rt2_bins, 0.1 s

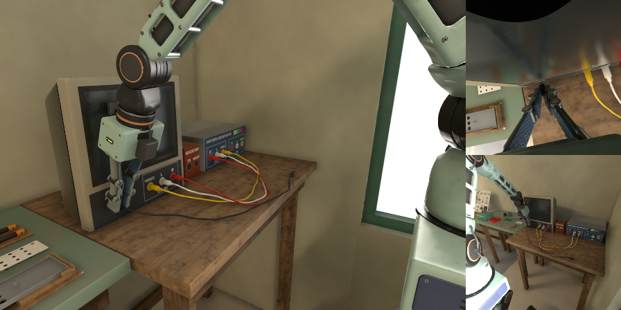R 603 202 59, 36 4 -93, 8 -100 -1, 11. Camera 106 510 318, 55 -78 -29, -82 -57 0

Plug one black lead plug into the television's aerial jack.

0 130 128 129 128 128 128 255
